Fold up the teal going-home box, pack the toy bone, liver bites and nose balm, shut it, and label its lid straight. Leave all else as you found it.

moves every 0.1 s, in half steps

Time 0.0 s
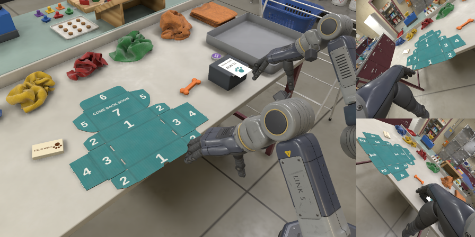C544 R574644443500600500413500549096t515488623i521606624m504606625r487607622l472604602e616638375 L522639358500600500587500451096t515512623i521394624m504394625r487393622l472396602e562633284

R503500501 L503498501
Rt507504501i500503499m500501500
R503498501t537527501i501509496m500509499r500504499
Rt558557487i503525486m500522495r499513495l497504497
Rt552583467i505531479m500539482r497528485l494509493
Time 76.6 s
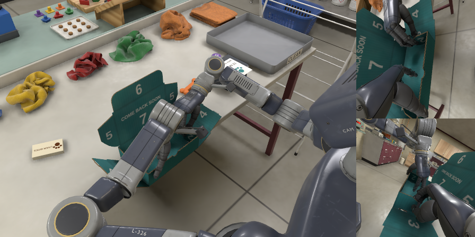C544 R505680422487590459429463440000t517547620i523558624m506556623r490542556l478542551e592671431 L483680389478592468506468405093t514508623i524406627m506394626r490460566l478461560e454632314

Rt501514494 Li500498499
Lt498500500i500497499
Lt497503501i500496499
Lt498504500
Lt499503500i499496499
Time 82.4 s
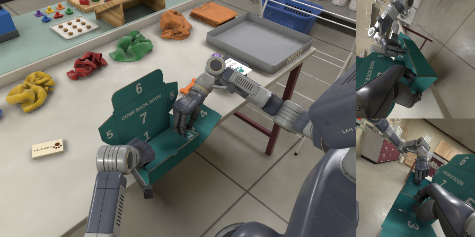C544 R504681422485591462430463439000t517547621i523557625m506555625r490543556l478542551e593672431 L468682387466590527432496426022t516467623i523429625m506432624r490457557l478458552e455655283

Lt501490497i500509498m500506498l501501501
Lt501489496i499510498m500507498r500501502l501501502
Lt501487496i499511498m500507498
Lt501487496m500507498
Lt501485495i499511498m500508498
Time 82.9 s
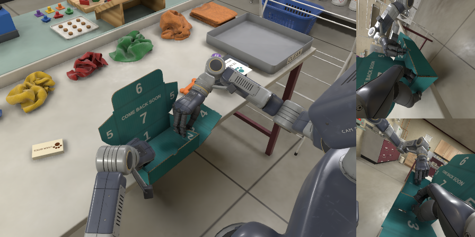C544 R504681422485591462430463439000t517547621i523557625m506555625r489543556l478542551e593672431 L468682387466590527432497426019t516466623i524431625m506433624r490458559l479459553e455655283

L500500497504504496500t501483494i499512497m500509497
L497500494510508490500t502482494m500510497
L494500494514508486500t502481493i498513497e514528477
Rt503517492m499490494 L494500494516510487500t502480492i498514496m499511496r500500499l500500499
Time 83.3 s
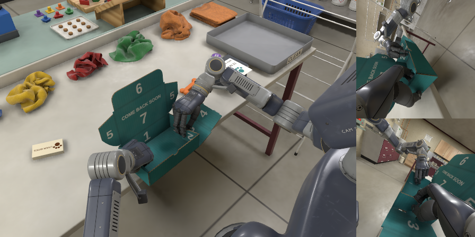C544 R504681422485591462430463439000t517547621i523557625m506555625r490543556l478542551e593672431 L467682387473590535429506430017t516465623i524431626m507433625r490458559l479459553e458659280

L494500494516510487500
L494500494514510486500t502480492i498516495m499513495r500499499
Rt502515493m500495498 L499500496510506490500
L501498499t502481492i498515495m500513494r500499499
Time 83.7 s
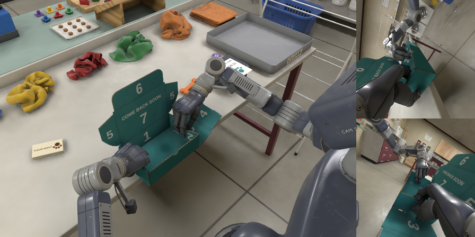C544 R504681422485591462430463439000t517548621i524559625m505549621r489543556l478542551e593672431 L467682386484588545426519436011t516461621i523435625m506436624r490458558l478459553e461666277

Lt502480492m500513495
Lt502478491i499513496l500499499
Lt502477490i499513496m499513495r500500499
Lt502475488i499512496m499513494r500500498
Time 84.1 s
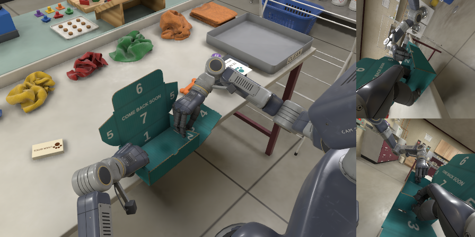C544 R504681422485591462430463439000t517548621i524559625m505549621r489543556l478542551e593672431 L467682386484588545426519436004t516459621i523440624m506440624r490457558l478458552e461666277

R503504500 L503500500499500501500t502475488i498512496m499513494
L504502501487494510500l500500499
L506504503480486517500
L506506503480486520500m500514493
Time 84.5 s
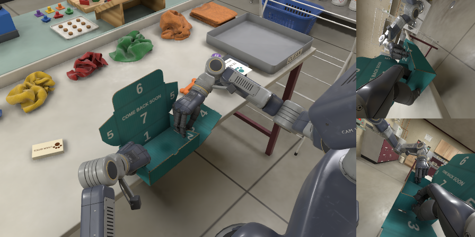C544 R504681422485591462430463439000t517548621i524559625m505549621r489543556l478542551e593672431 L467682386476590537428509431003t516459622i523441624m506440624r490457556l478458551e458661278

L504506504484490515500
L501504501497498503500e496488504
Rt503515493i497485495 L499502499509506492500t503474487
L497500497516510485500
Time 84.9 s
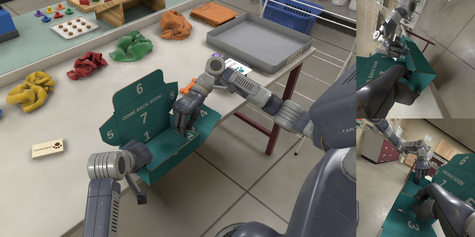C544 R504681422485591462430463439000t517548621i523559625m505549621r489543556l478542551e593672431 L467682386472590534429505430003t516459622i523441624m507441623r490457556l478458551e457658279

L496500496517512483500
L500500497511508489500
Lt502478490i499510497m498512494
Lt501484493i499507498m498510495
